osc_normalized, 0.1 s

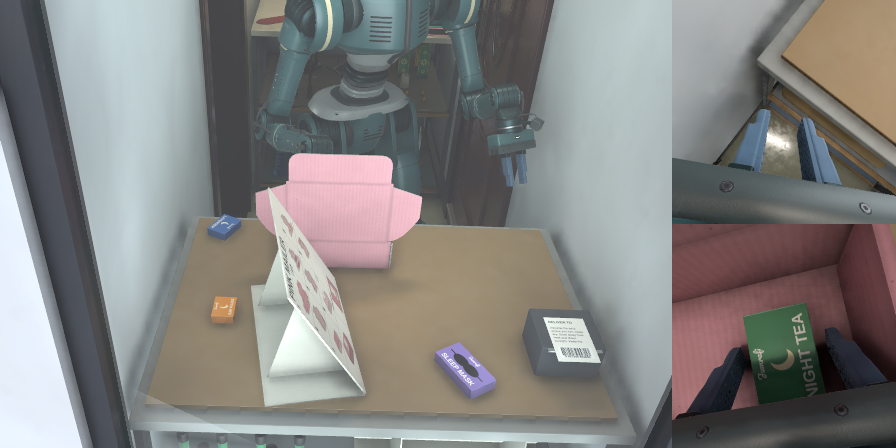R 407 -387 834, 44 -24 -87, -47 -88 0, 77. L 489 139 900, 49 -5 -87, -8 -100 1, 28. Base. Camera 1532 -1010 1769, -70 42 -57, 49 87 4

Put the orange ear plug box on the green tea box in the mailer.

[0.000, 0.000, 0.141, 0.000, 0.000, 0.000, -0.40, 0.000, 0.000, 0.000, 0.000, 0.000, 0.000, 0.49, 0.000, 0.000, 0.000]
